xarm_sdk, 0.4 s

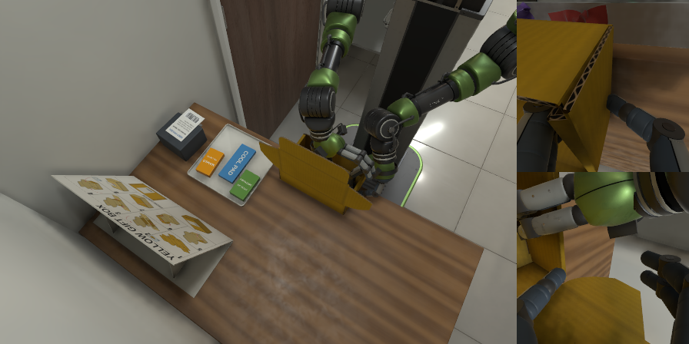R 487 34 151, 15 85 -50, -19 52 83, 81, tips 0 -50 146, 12 48 147, -12 49 147. L 462 47 31, 39 -24 -89, 13 97 -21, 4, tips 0 11 143, 12 -11 145, -12 -10 145. Base. Camera 930 103 979, -34 -32 -88, -55 83 -9
right.set_servo_cartesian([487.2, 34.3, 151.2, 121.0, 13.9, 178.1])
right.set_gripper_position(544)
right.move_thumb(0.0, -49.5, 145.7)
right.move_index(11.5, 48.2, 146.7)
right.move_middle(-11.5, 48.5, 146.6)
left.set_servo_cartesian([461.7, 47.2, 30.6, -166.9, 24.0, 177.9])
left.set_gripper_position(26)
left.move_thumb(0.0, 10.7, 143.4)
left.move_index(11.5, -10.6, 145.1)
left.move_middle(-11.5, -10.1, 144.7)
base.move(0.0, 0.0, 0.0)

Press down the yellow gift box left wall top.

right.set_servo_cartesian([487.6, 62.0, 137.9, 118.0, 13.8, 177.9])
right.set_gripper_position(574)
right.move_thumb(0.0, -51.9, 145.7)
right.move_index(11.5, 50.0, 146.6)
right.move_middle(-11.5, 50.1, 146.5)
left.set_servo_cartesian([461.6, 47.1, 30.3, -166.9, 24.1, 177.9])
left.set_gripper_position(0)
left.move_thumb(0.0, -5.5, 136.0)
left.move_index(11.5, 2.2, 139.9)
left.move_middle(-11.5, 7.9, 135.7)
base.move(0.0, 0.1, 0.0)
